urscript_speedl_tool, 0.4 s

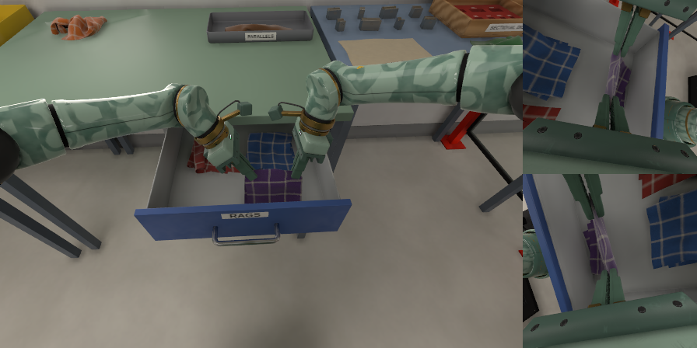R 83 462 365, -21 96 -20, -6 19 98, 3. L -25 459 359, 56 82 -13, 7 -20 -98, 4. Base. Head -3 52. Camera 1275, 0 79 61, 100 0 0

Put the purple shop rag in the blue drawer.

speedl(in_tool([-0.002, 0.037, 0.019, 0.00, 0.02, 0.00]), a=5) # right
rq_move(244) # right
speedl(in_tool([-0.013, -0.037, 0.016, 0.01, 0.02, 0.01]), a=5) # left
rq_move(242) # left
set_base([0.000, 0.000, 0.000])
set_head([0.00, 0.00])
